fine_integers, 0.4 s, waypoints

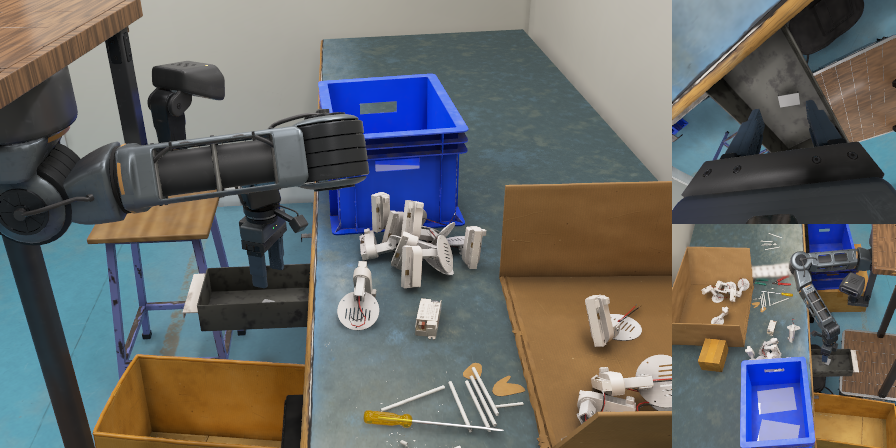R 514 372 91, 0 -1 -100, -26 -97 1, 60. Camera 867 -854 881, -15 87 -48, 99 14 -5
51359,37195,9121,31088,-4121,5,6000

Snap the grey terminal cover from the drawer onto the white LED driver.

51215,37030,8752,31090,-4143,23,6000
